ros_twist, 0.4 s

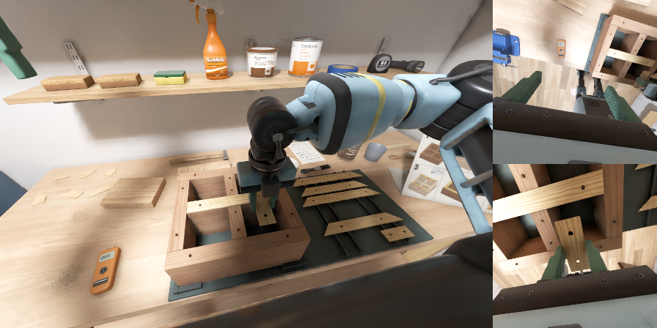R 337 -104 234, -2 0 -100, -1 -100 0, 36. L 391 268 525, 0 0 -100, 0 -100 0, 110. Base. Head -12 40. Camera 109 -17 563, 75 -15 -64, -20 -98 0

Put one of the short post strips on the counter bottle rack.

right_twist: {linear: {x: 0.035, y: 0.134, z: -0.084}, angular: {x: -0.01, y: 0.00, z: 0.01}}
right_gripper: {position: 0.026}
left_twist: {linear: {x: 0.000, y: 0.000, z: 0.000}, angular: {x: 0.00, y: 0.00, z: 0.00}}
left_gripper: {position: 0.110}
cmd_vel: {linear: {x: 0.000, y: 0.000}, angular: {z: 0.000}}
head: {pan: 0.00, tilt: 0.00}
